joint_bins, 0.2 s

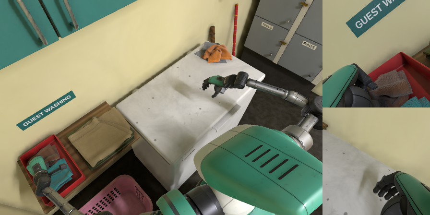R joints 53 87 -46 121 72 -50 34, 495 -302 1001, 11 14 -98, 99 12 12, 49, tips 14 15 124, 21 79 125, 4 79 125, -13 80 122, -28 82 110. L joints 53 55 -35 40 103 -24 -43, 655 622 889, 47 4 -88, -87 -17 -47, 3, tips 15 -34 126, 16 -59 127, 6 -44 73, -10 -41 65, -22 -40 58. Torso joints 259. Base. Camera 5 263 1906, 50 -26 -83, -52 -85 -4

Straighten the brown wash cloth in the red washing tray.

128 128 128 128 128 128 128 131 128 128 128 128 128 128 128 128 128 128 128 128 128 128 128 128 127 127 127 127 128 130 0 128 128 128 128 128 128 128 128 128 128 128 128 128 128 128 128 128 128 128
